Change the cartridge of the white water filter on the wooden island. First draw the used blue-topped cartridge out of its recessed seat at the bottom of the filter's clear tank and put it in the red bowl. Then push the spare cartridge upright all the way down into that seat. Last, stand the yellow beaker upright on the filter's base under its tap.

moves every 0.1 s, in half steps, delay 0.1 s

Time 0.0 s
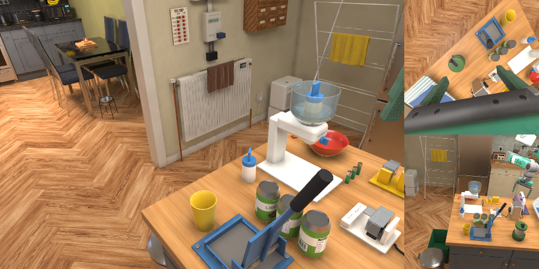C531 R560545312486599509482488598110e620500374

hold
B505500500
B518500500
B534500500
B543500500
B541500500
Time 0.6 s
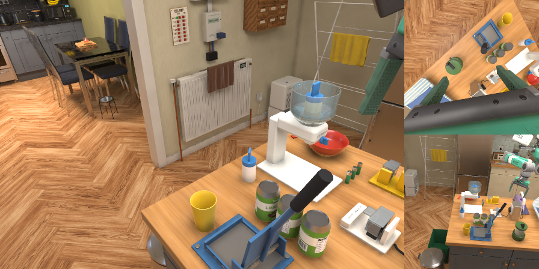C531 R554545319486599509482488598110e616500380

B530500500
hold
hold
hold
hold
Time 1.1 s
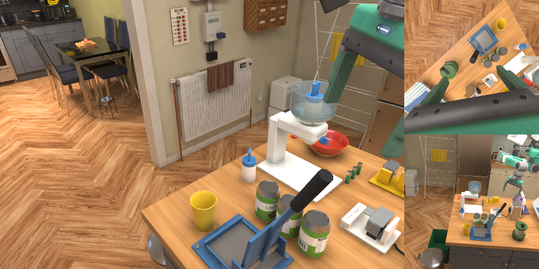C531 R548545327486599509482489598110e608500390

hold
hold
R500500504500500500460
R506504518
R514508540
R522514570500504500500
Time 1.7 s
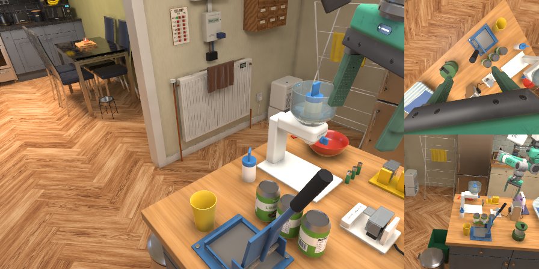C531 R549545328486599509482488598078e609500390

R528518594500508502500
R534520610500514504500
R536518616502520506500
R536518620502528508500
R536518618502530510500
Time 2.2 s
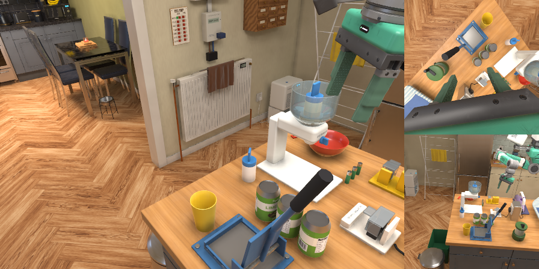C531 R555550352484598511491488599070e625503406

R536516618500532512500e594524552
R538516618500534512500
R538516620500536512500
R536518618502538514500
R536518620502538514500
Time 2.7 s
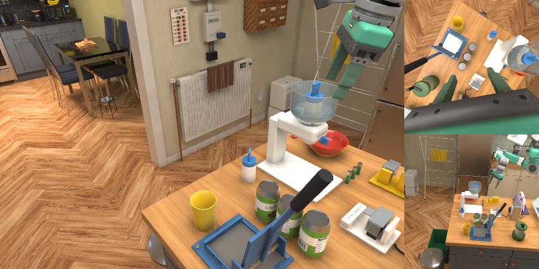C531 R564554382478596516521489597070e649508419

R536520618500536514500
R538522620500534514500
R538524618500532514500
R536528616500530514500
R534532610500526512500
